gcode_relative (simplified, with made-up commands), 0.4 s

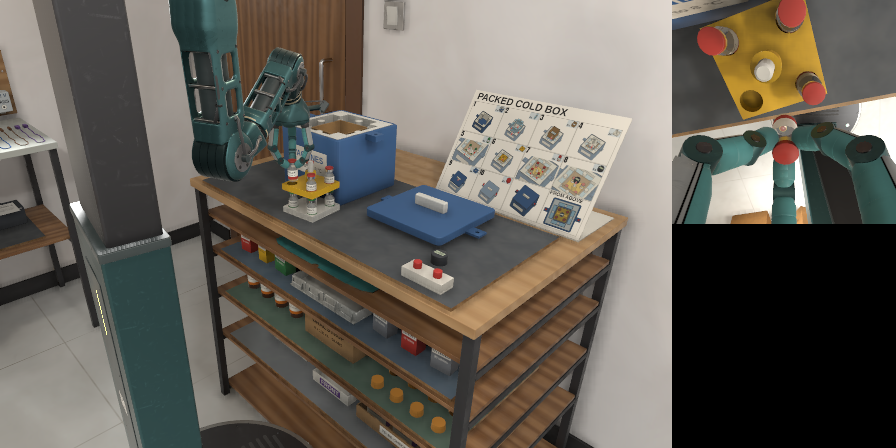R 322 177 1019, 0 -1 -100, -54 -84 1, 14, tips 0 -14 152, 14 8 151, -14 8 152. Base. Camera -265 -881 1438, 50 75 -44, 83 -56 0

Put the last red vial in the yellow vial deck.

G91 G1 X14.0 Y28.3 Z-4.2 A0.0 B0.0 C0.0 S0.3
